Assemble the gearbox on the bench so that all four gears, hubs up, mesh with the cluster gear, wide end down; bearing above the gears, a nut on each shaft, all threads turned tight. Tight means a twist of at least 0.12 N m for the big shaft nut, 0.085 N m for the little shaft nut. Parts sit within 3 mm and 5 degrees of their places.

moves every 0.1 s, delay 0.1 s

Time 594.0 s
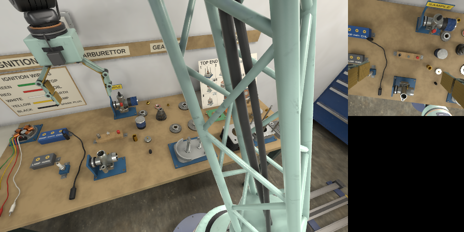C546 R414594370500600500596500528176e495455303

hold
B500497500
B500488500
B500476500
B500463499
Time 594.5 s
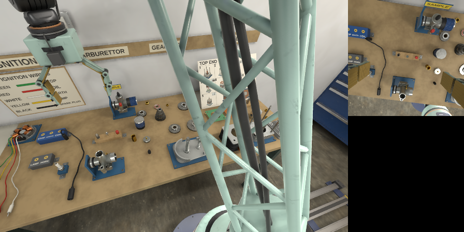C546 R414594370500600500596500528176e494455302

B500453499
B500445499
B500440499
B500437499
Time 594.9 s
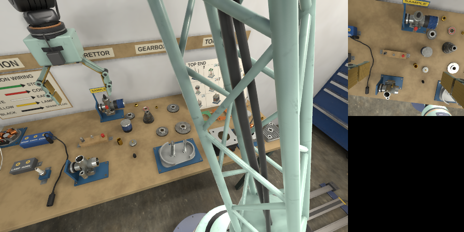C546 R414594370500600500596500528176e492455302

B500436499
B500438499
B500442499
B500449499
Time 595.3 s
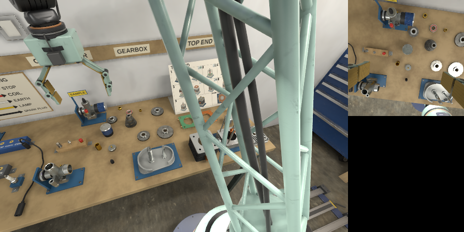C546 R414594370500600500596500528176e492455302

B500459499
B500470500
B500482500
hold
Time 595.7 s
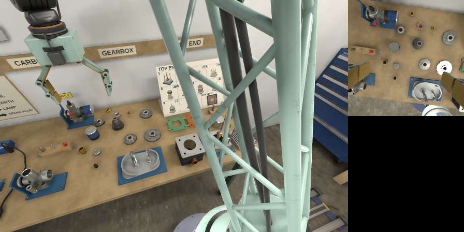C546 R414594370499600500596501528176e494455302

hold
hold
hold
hold
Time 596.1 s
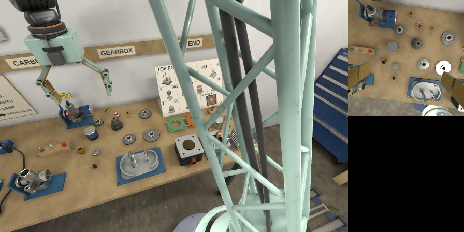C546 R414594370500600500596500528176e495455303

R501505504500500500460
R503511509500500500460
R505521518500500500460
R507529526500500500460
